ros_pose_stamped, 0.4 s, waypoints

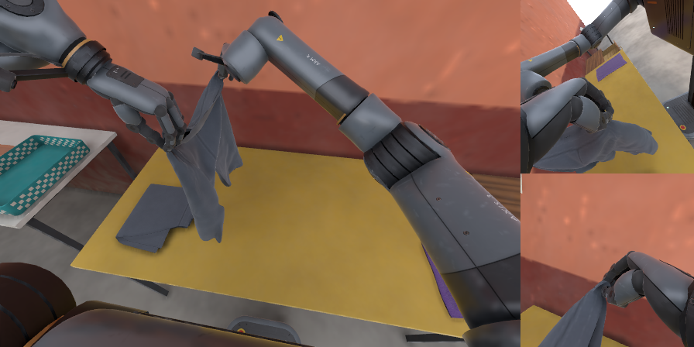R 715 220 720, 38 49 -79, 90 1 43, 0, tips 18 46 120, 25 59 124, 6 57 124, -13 53 121. L 383 240 723, 0 0 -100, -16 99 0, 0, tips 17 -48 119, 24 -56 123, 6 -59 124, -13 -55 121. Base. Head 9 49. Camera 128 12 963, 65 10 -75, 15 -99 0
right_pose: {position: {x: 0.7151, y: 0.2201, z: 0.7197}, orientation: {x: -0.626, y: -0.709, z: -0.325, w: 0.021}}
right_gripper: {position: 0.0000}
right_thumb: {thumb_x: 0.0176, thumb_y: 0.0457, thumb_z: 0.1203}
right_index: {index_x: 0.0246, index_y: 0.0588, index_z: 0.1244}
right_middle: {middle_x: 0.0056, middle_y: 0.0570, middle_z: 0.1240}
right_ring: {ring_x: -0.0131, ring_y: 0.0526, ring_z: 0.1210}
left_pose: {position: {x: 0.3829, y: 0.2398, z: 0.7234}, orientation: {x: 0.081, y: -0.997, z: 0.001, w: 0.002}}
left_gripper: {position: 0.0000}
left_thumb: {thumb_x: 0.0173, thumb_y: -0.0482, thumb_z: 0.1194}
left_index: {index_x: 0.0244, index_y: -0.0561, index_z: 0.1229}
left_middle: {middle_x: 0.0056, middle_y: -0.0589, middle_z: 0.1242}
left_ring: {ring_x: -0.0132, ring_y: -0.0547, ring_z: 0.1214}
base: {forward: 0.0000, left: 0.0000, turn_left: 0.000}
head: {pan: 0.151, tilt: 0.850}

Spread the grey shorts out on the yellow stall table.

right_pose: {position: {x: 0.7149, y: 0.2199, z: 0.7202}, orientation: {x: -0.626, y: -0.708, z: -0.326, w: 0.021}}
right_thumb: {thumb_x: 0.0207, thumb_y: 0.0642, thumb_z: 0.1112}
right_index: {index_x: 0.0236, index_y: 0.0418, index_z: 0.1173}
right_middle: {middle_x: 0.0056, middle_y: 0.0490, middle_z: 0.1202}
right_ring: {ring_x: -0.0132, ring_y: 0.0525, ring_z: 0.1210}
left_pose: {position: {x: 0.3824, y: 0.2396, z: 0.7239}, orientation: {x: 0.081, y: -0.997, z: 0.001, w: 0.002}}
left_thumb: {thumb_x: 0.0205, thumb_y: -0.0637, thumb_z: 0.1113}
left_index: {index_x: 0.0234, index_y: -0.0455, index_z: 0.1188}
left_middle: {middle_x: 0.0056, middle_y: -0.0510, middle_z: 0.1203}
left_ring: {ring_x: -0.0134, ring_y: -0.0546, ring_z: 0.1214}
head: {pan: 0.153, tilt: 0.849}
